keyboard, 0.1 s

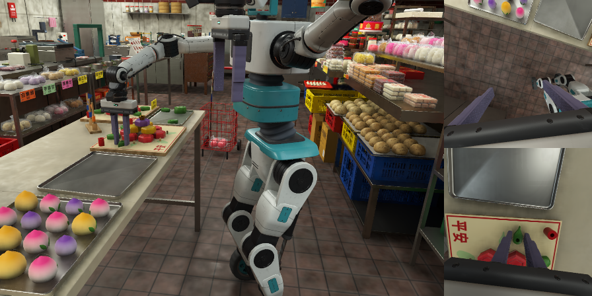R -382 436 1269, 0 100 0, -98 0 21, 31. L 16 144 809, 0 100 0, -30 0 95, 128. Base. Camera 467, 1 34 94, 100 -2 0

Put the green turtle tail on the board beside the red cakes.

R> x4
